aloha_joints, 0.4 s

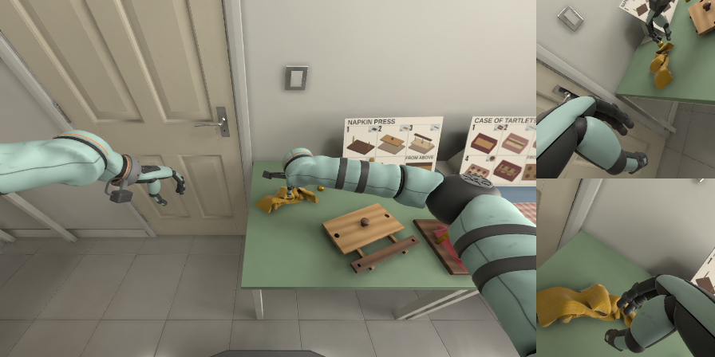R joints 83 41 -73 96 77 -98 125, 578 -74 139, 3 10 -99, 95 -31 0, 30, tips 13 18 104, 20 61 106, 5 61 105. L joints 99 94 -90 124 99 -50 40, 469 254 225, 0 0 -100, -87 50 0, 34, tips 13 -16 105, 20 -63 105, 6 -63 106. Torso joints 239. Base. Head 0 34. Camera 150 1 571, 74 0 -67, 0 -100 0
[1.719, 1.640, -1.579, 2.164, 1.726, -0.877, 0.698, 0.42, 0.013, -0.016, 0.105, 0.020, -0.063, 0.105, 0.006, -0.063, 0.106, 1.457, 0.717, -1.272, 1.670, 1.337, -1.715, 2.187, 0.37, 0.013, 0.018, 0.104, 0.020, 0.061, 0.106, 0.005, 0.061, 0.105, 0.239, 0.000, 0.000, 0.000, 0.001, 0.599]

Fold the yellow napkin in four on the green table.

[1.733, 1.643, -1.570, 2.160, 1.755, -0.895, 0.692, 0.43, 0.013, -0.016, 0.105, 0.020, -0.063, 0.105, 0.006, -0.063, 0.106, 1.498, 0.276, -1.317, 1.064, 1.258, -1.699, 2.345, 0.37, 0.013, 0.017, 0.104, 0.020, 0.061, 0.106, 0.005, 0.061, 0.105, 0.239, 0.000, 0.000, 0.000, 0.001, 0.596]
